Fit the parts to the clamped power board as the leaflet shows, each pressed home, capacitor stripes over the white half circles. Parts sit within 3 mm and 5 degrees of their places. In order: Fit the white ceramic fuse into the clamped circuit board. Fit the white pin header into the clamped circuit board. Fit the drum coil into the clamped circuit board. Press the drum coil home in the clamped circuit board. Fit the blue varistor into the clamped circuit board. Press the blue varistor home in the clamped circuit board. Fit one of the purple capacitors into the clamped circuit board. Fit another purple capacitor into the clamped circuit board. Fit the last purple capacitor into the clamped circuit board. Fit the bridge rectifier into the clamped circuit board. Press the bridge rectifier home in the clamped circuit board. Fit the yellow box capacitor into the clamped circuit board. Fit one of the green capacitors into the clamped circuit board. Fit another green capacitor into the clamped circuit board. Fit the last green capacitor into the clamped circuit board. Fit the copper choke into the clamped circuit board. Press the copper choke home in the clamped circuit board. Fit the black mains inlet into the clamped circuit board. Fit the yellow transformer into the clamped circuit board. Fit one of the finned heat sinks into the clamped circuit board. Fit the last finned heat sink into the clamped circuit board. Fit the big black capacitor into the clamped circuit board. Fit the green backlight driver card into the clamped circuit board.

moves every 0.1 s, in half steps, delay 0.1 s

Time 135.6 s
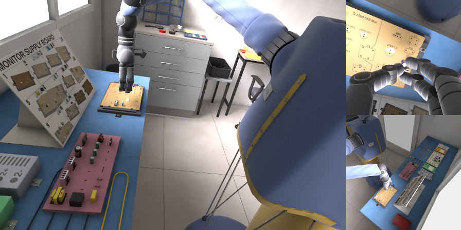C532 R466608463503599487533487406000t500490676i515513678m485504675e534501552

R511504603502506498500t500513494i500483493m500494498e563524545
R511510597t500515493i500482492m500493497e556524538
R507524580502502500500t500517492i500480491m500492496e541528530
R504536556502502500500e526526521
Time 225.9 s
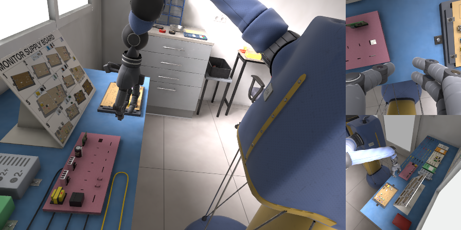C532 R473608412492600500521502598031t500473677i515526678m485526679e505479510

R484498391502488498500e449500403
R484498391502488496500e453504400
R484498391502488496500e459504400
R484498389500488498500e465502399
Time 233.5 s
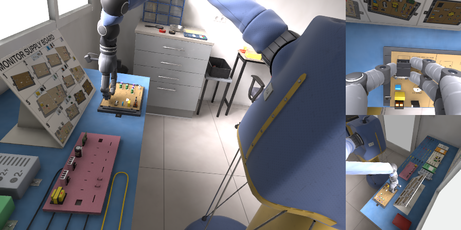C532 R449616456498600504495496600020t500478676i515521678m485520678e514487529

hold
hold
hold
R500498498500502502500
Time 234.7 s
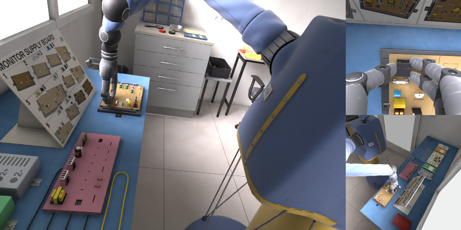C532 R449620456496600504497496600020t500478676i515521678m485520678e514490530

hold
R502496500
R502494500
R502494498500500502500
R502494496500498504500
R502496498
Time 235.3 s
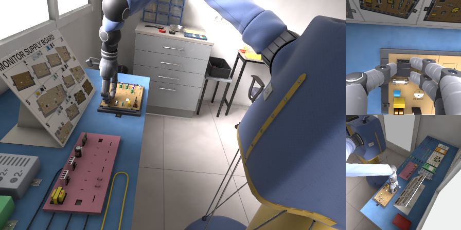C532 R449620456496600504497496600020t500478676i515521678m485520678e514490530

R502498498
R502500498
R502500498
R502502498
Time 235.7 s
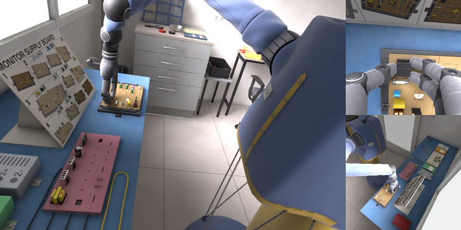C532 R449620456495600504496496600020t500478676i515521678m485520678e514490530

hold
hold
R502498500
R502494498
R502492498
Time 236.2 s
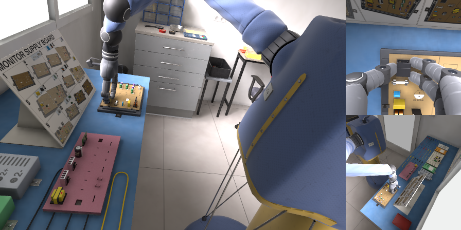C532 R449620456495600504496496600020t500478676i515521678m485520678e514490530

R502492498502502498500
hold
hold
hold
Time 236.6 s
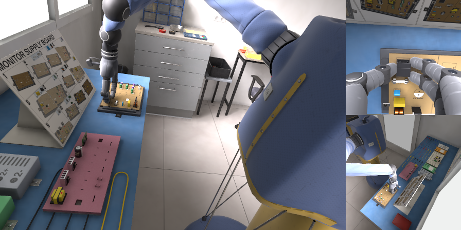C532 R449619456496600505497495600020t500478676i515521678m485520678e514490530

R502498498500500498500
R500498498498500496500
R500498498
R502500498
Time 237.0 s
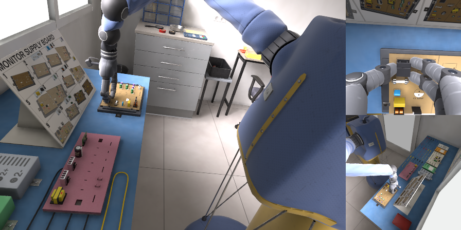C532 R449619456497600504497496600020t500478676i515521678m485520678e513490530

hold
R504500498
R502502498
R502502498
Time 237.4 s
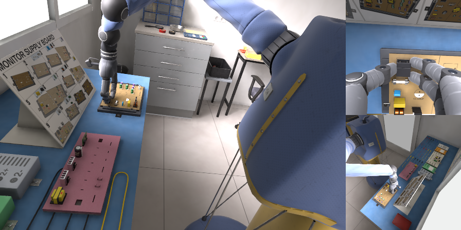C532 R449620456498600503497497600020t500478676i515521678m485520678e513490530

hold
hold
hold
R502500498500500502500
R502504498502500504500i500484494m500485495
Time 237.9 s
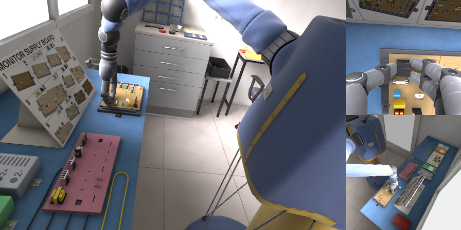C532 R449620456497600503497497600020t500478676i515521678m485521678e513491530

R502506498
R502508498
R500512498
R500514498
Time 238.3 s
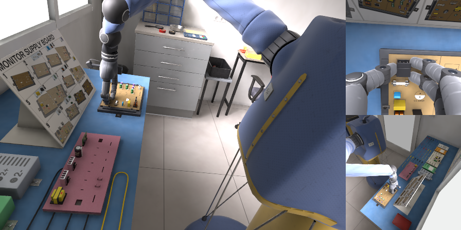C532 R449621456496600504497495600020t500479676i515521678m485521678e513491530

R502514498
Ri500485495m500484495
R500506498
R500500498
R500496498
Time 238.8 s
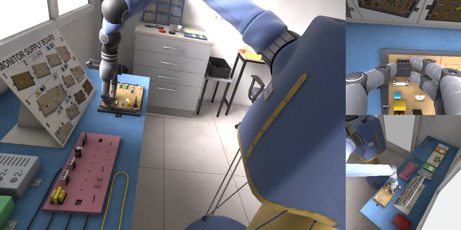C532 R449621456496600504497495600020t500479676i515521678m485521678e513491530

R500492498
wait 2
R500494498t500515495i500489496m500488496
Rt500505499i500496499m500496499
Rt500499500i500501500m500501500
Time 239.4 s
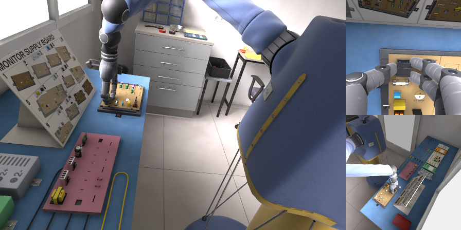C532 R449621456496600504497495600020t500478676i515521678m485521678e513491530

R500492498t500498500i500502500m500502500
R500474498t500498500i500503500m500503500e508486501
R501454490500504500500e512474499
R502448462500514500500t500499499e496476480
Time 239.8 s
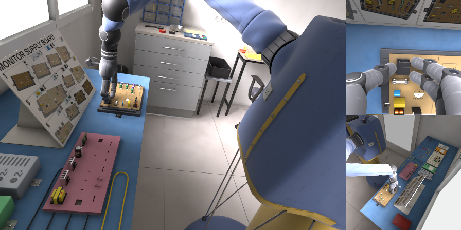C532 R449618456496600504497496600026t500475677i515524678m485523678e514490530

R500456430500524500500e473482459
R500472405500534500500t500499500e455490440
R499486394500540500500e446500431
R500494389500544500500e444506428
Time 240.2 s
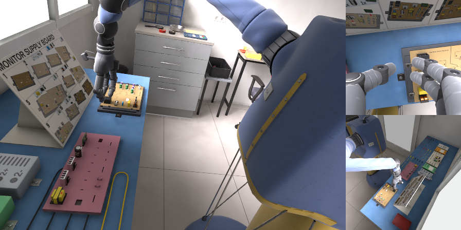C532 R449610440497600505518496598028t500474676i515525678m485524678e509484521

R500496391500546500500e446508425
R500498391498548500500e450510427
R500498389498550500500
R500496391498552500500
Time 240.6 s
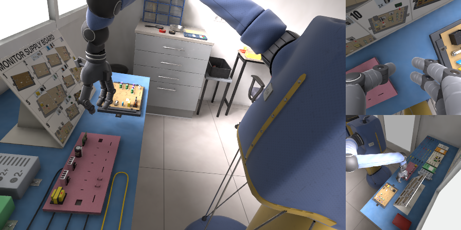C532 R449610417499600505551496586028t500474677i515525678m485524678e498485504

R500498389498554500500e455516420
R500500391498554500500e468490409
R500498389498556500500e472490406
R502496391498556500500e469510417
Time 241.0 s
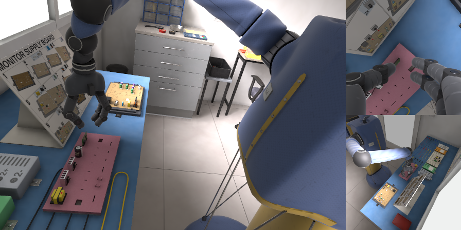C532 R448610393501600504581497559028t500474677i515525678m485524678e489485485

R501496393498554500500
R499498394498552500500
R500500391498552500500e478512410
R500498391498550502500e489492403
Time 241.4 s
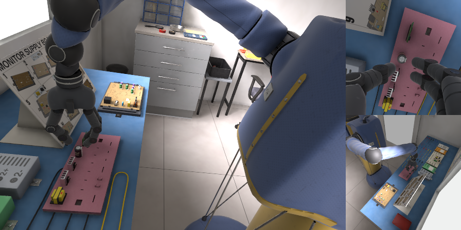C532 R448610370503600503597496522028t500474677i515525678m485524678e482489467

R502498389498546502500e488504407
R503500395498542500500e485524415
R499504401498538500500
R499512416498530502500
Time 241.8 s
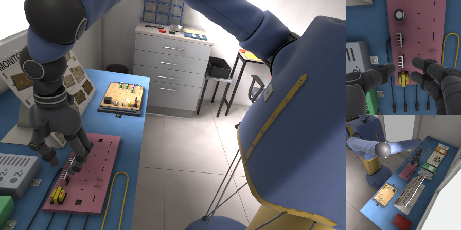C532 R448610347504600501599496488028t500474677i515525678m485524678e480489446

R500516430498524502500
R503522453500516500500
R503524474500510500500
R503516490
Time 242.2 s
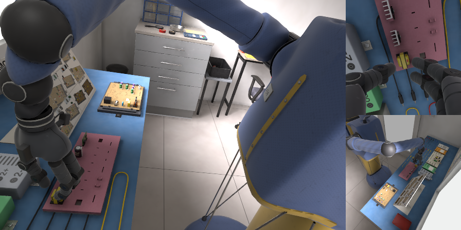C532 R448615334504600501596496473028t500474677i515525678m485524678e477496433

hold
hold
hold
R502502500
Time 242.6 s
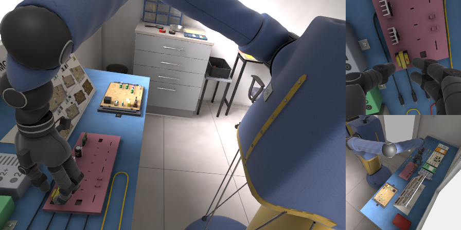C532 R448616334504600500596497471028t500474677i515525678m485524678e477498432

R500508500498502502500
R500514500
R502518500
R504518500
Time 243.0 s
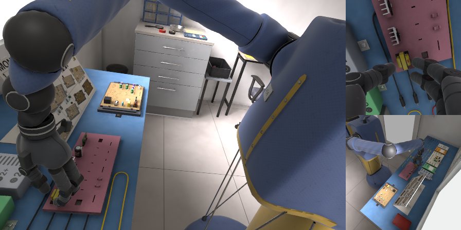C532 R448619334503600500596497471028t500474677i515525678m485524678e476499433

R504514500
R502510500
R502508498
R502504498
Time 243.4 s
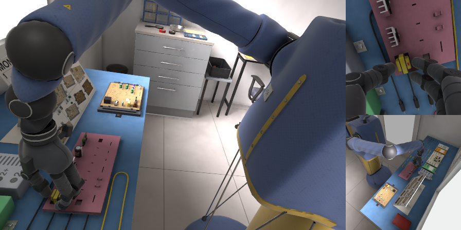C532 R448622334503600500596497471028t500474677i515525678m485524678e475501433

hold
Rt500504500i500495500m500495500
R502498500t500505500i500494500m500494500
Rt500505500
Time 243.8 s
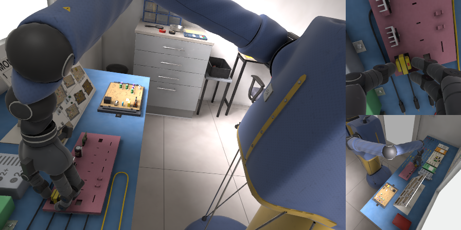C532 R448622334503600500596497471024t500476677i515523678m485523678e475502433

Rt500505500i500498500m500494500
Rt500499500m500494500
Rt500499500m500494500
Ri500499499m500494499
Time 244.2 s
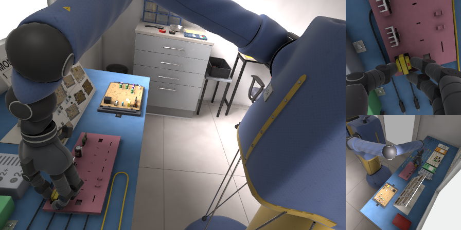C532 R448622334503600499596497471018t500478677i515522679m485516678e475502433

Rm500494499
Rm500494500
hold
Rt500505498i500497499m500499499
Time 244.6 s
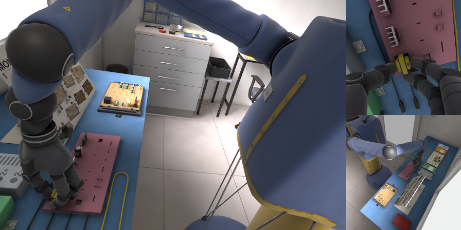C532 R448622334503600500596497471016t500477677i515521678m485510678e475502433

Rt500511496i500492497m500496497
Rt500516494i500488496m500492495
Rt500515494i500487495m500491495
Ri500486496m500492497
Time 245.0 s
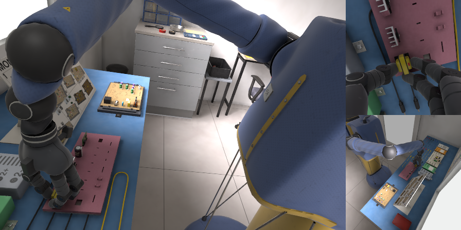C532 R448622334503600500596497471011t500480676i515521678m485507676e475502433

Rt500513495i500486495
hold
R502496498i500485495
R502492498
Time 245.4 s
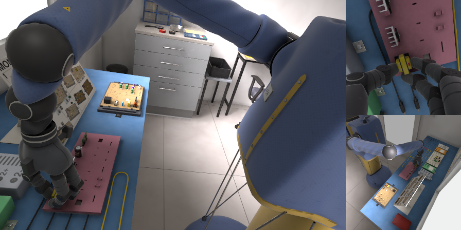C532 R448622334503600500596497471011t500481676i515521678m485506676e475502433

R502486500
R502482500
R502478500
R502476498
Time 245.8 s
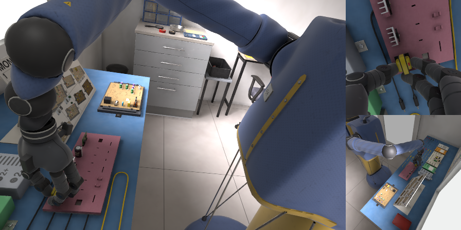C532 R448620334503600499596497471010t500481676i515521678m485506676e476501434

R502482498
hold
hold
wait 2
R502474502e506482497
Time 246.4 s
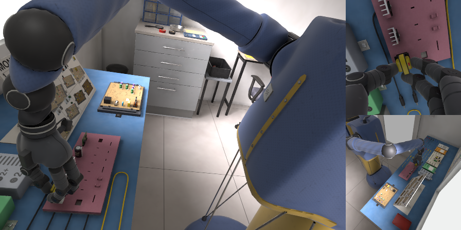C532 R448617334503600500596497471010t500481676i515521678m485506676e476499434

R503454510
R504452540t500514494i500484494e510466539
R506464574t500513495i500485494m500495497e519448560
R509476598500500498500t500514494i500484494m500494497e521450578
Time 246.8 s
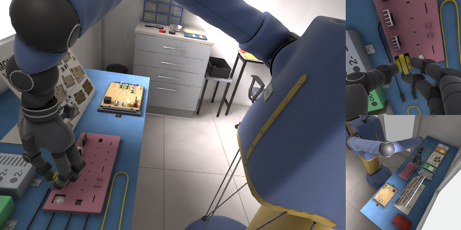C532 R448610340502600500596498471010t500481676i515521678m485506676e478493438

R510486608e516472593
R510494610502502498500t500516494i500483494m500492497e513492597
R510498610502502498500t500515494m500493497e515496597
R512498607t500516494e518496595
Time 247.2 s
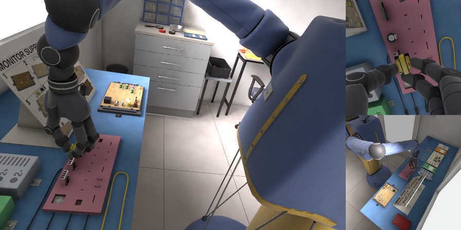C532 R450607363503600500595497470010t500481676i515521678m485506676e482485457

R511496605502500498500t500515494e522498594
R509496606t500516493i500482493m500493497e526498592
R509498606502500498500t500518492i500480492m500491496e528498590
R509498606t500517493i500481493m500492497e532500589
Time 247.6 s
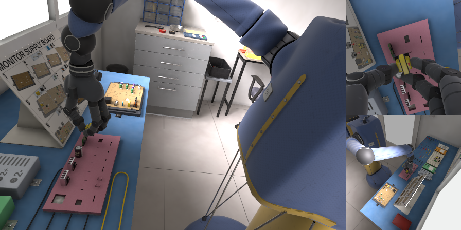C532 R452607387504600500595496470010t500481676i515521678m485506676e487484479

R512498607502500498500t500515494i500483493m500494497e536502589
R512498607t500512495i500485494m500496498e540502586
R510496608502500498500t500514495i500484494m500495498e541500584
R510496608e543504582
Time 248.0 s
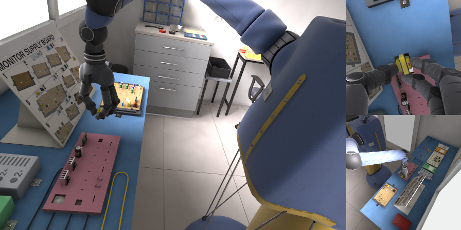C532 R454608410504600500595496470010t500481676i515521678m485506676e496483499

R512496607502500498500t500513495m500495498e547506579
R511498605t500515494i500483493m500494497e548506575
R509498606t500514495i500484494m500495498e550506575
R509496606502502498500e552508571
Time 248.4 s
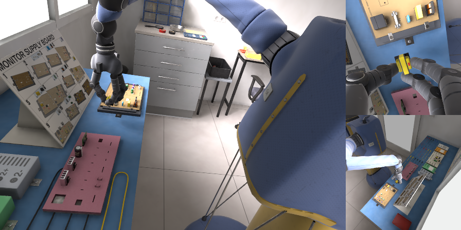C532 R456608434506600500595495470010t500481676i515521678m485506676e507484517

R512498607t500513495m500496498e554510569
R512498607t500515494i500483494m500494498e555510566
R510496608t500517493i500481493m500492497e557510562
R511502603t500516493i500482493m500493497e555516558
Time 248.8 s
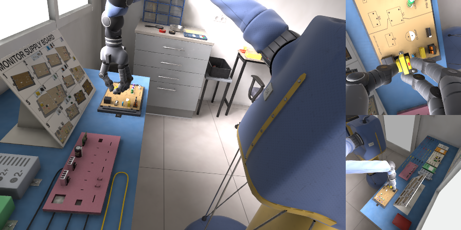C532 R458608457507600500595494469010t500481676i515521678m485506676e519485532

R511510597502500498500t500517493i500481493e548520553
R508524576t500519492i500479492m500491496e530524539
R505538550
R503540524t500520491i500478491e498540518
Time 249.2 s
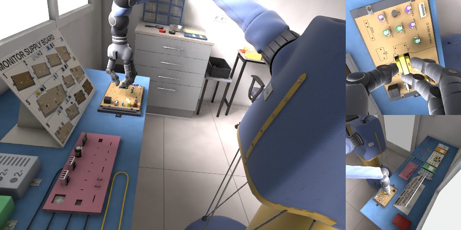C532 R460612476508600499595493469010t500481676i515521678m485506676e529489544

R503532506t500517493i500480492m500492497e493536513
R502518498t500516493m500493497
R502502496t500513495i500483494m500496499
Rm500496498
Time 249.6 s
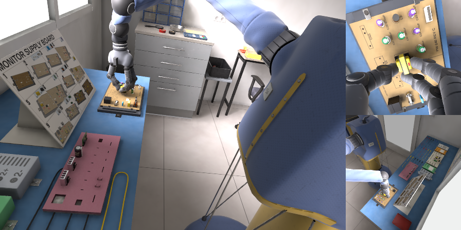C532 R460618479508600500595493469010t500481676i515521678m485506677e529495546

hold
R502498498m500495498
R502498498500500502500
R504498498502500504500
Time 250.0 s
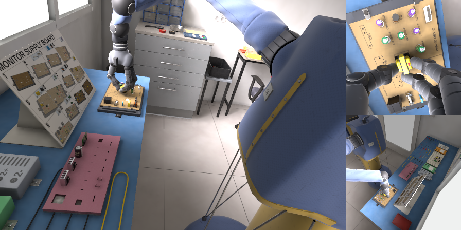C532 R460618479507600500595493469010t500481676i515521678m485506677e529495546

R504500498502500504500
R504500496
R504500496500502502500
R502500498
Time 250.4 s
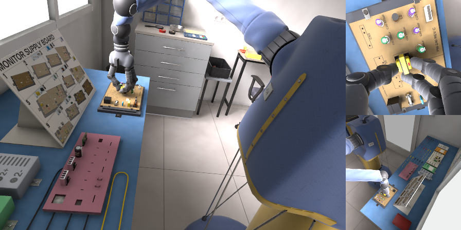C532 R460619478505600501595495469010t500481676i515521678m485506677e529495547

hold
hold
R502500498
hold
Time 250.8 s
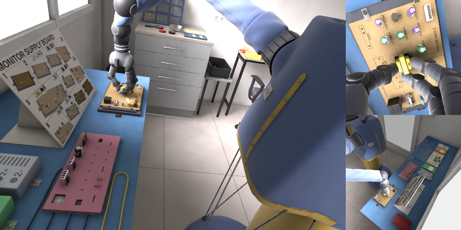C532 R460619478505600501595496468010t500481676i515521678m485506677e529495547

R502500498
R502500498
hold
hold
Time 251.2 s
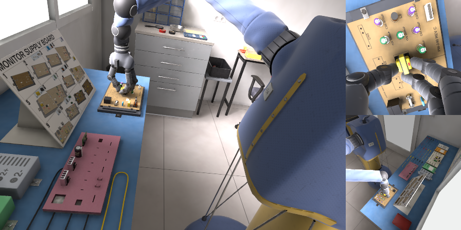C532 R460620478505600501595496468010t500481676i515521678m485506677e529496547

hold
R502500498
R502502498
R502506498500498502500
R502508498t500515494i500481493m500494498
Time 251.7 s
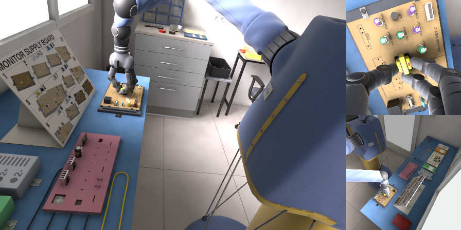C532 R460620478505600501595496469010t500481676i515521678m485506677e529496547

R502512500500500500500t500517493i500479492m500492497
R500516500t500520492i500477491m500491496
Rt500519492
R502512498t500520491i500481494m500488494
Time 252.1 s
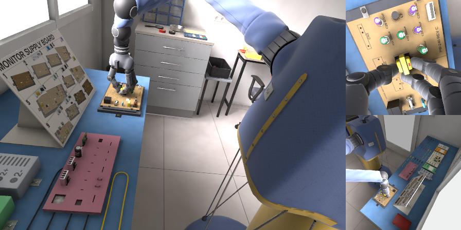C532 R460621478504600501595496469009t500482676i515521677m485505677e529497547

R502506498
R502500498
R504496498
R504494498
hold
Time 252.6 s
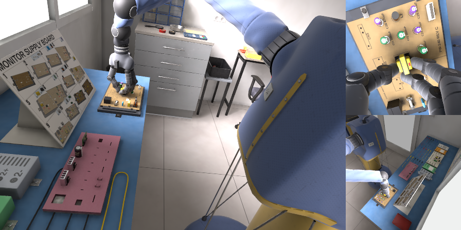C532 R460621478505600501595496469009t500482675i515521678m485505676e529497547

R502494498t500515494i500485495m500492496
Rt500513495i500486496m500493497
Rt500516494i500484495m500492496
Rt500513495i500487496m500493497
R504496498t500505499i500496499m500497499
Rt500499500i500501500m500501500
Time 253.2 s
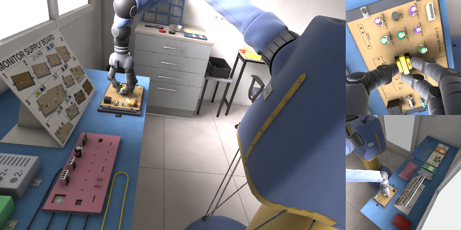C532 R460621478504600501595496469010t500481676i515521678m485506677e529497547

R506496497t500498500i500502500m500502500
R506492497t500497499i500503499m500504499
R506474495t500497499i500504500m500505500
R503454490t500495500m500516501e508478495
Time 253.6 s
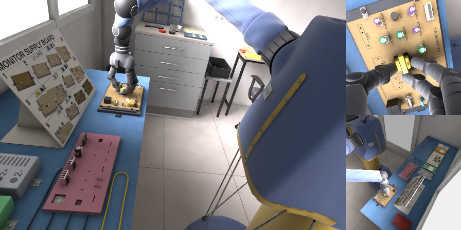C532 R460620478504600501595496469016t500477676i515524678m485508676e530496548

R497450458500498500500t500495500i500500501m500516501e487472477
R492456422500494500500t500503500i500496500m500507501e463474460
R489474397500492500500t500504501i500494500e446480443
R490488386500492500500i500494500e437486436
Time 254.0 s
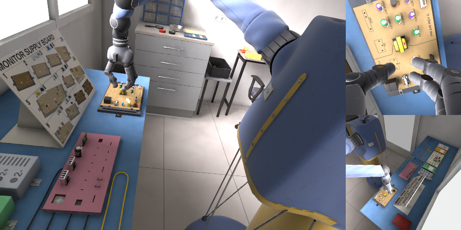C532 R459610467504600501596497472025t500475676i515524678m485521678e527490543

R490496384498492498500t500501500i500499499m500501500e434494433
R490496386498492500500t500504498i500496498m500497499e438494432
R492498386498492500500t500501499i500499499m500501500e440496428
R492496386498490500500t500504499i500496500m500497500e442498426
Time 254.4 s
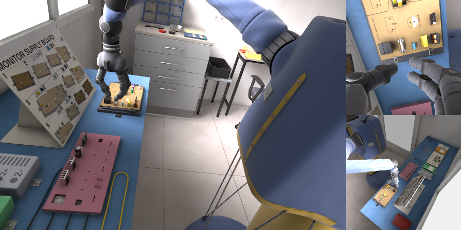C532 R457610443504600501597496477018t500479676i515519677m485519677e513487527

R489496384498490500500t500508498i500494499m500495499e441500422
R489498384498490500500t500512496i500491497m500491497e445500421
R490498386498490500500t500509497i500493498m500493498e449502419
R490498386498488500500t500494503i500505502m500504502e451504415
